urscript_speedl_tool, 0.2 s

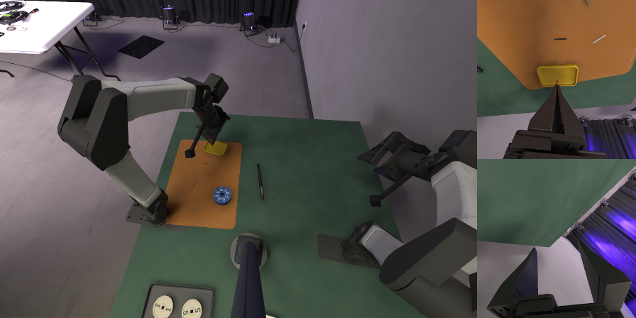R 401 519 322, -12 64 76, -82 -50 29, 75. L -96 572 449, 17 95 26, -83 -1 56, 1. Camera 633, 0 83 55, 100 0 0

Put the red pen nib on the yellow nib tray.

speedl(in_tool([0.000, 0.000, 0.000, 0.00, 0.00, 0.00]), a=5) # right
rq_move(0) # right
speedl(in_tool([-0.006, -0.002, 0.004, 0.03, -0.02, 0.04]), a=5) # left
rq_move(251) # left
